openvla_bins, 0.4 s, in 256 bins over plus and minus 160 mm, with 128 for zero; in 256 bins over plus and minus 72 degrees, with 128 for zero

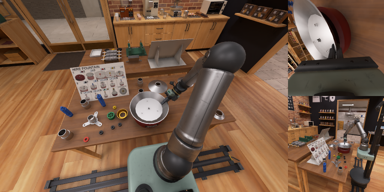R 149 55 747, -61 65 45, 72 22 66, 3. Base. Camera 709, 0 -63 -77

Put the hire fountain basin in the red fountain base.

128 132 133 128 128 128 0 128 128 128
